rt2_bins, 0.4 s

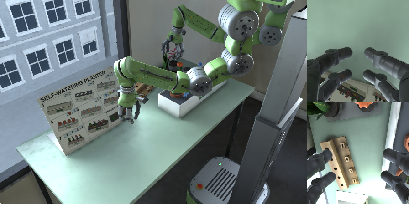R 544 -8 1043, 15 7 -99, -99 -2 -15, 70, tips 19 -43 147, 18 43 146, -18 43 147, -18 -43 146. L 344 519 1000, 0 0 -100, -28 96 0, 16, tips 19 16 147, 18 -16 146, -18 -16 147, -18 16 146. Base. Camera -309 1069 1744, 54 -58 -61, -73 -68 0

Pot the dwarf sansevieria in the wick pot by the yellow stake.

0 159 111 128 117 138 183 114 128 128 128 128 128 128 128 128 128 128 128 128 128 128 128 128 128 128 223 128 128 128 128 128 128 128 128 128 128 128 128 128 128 128
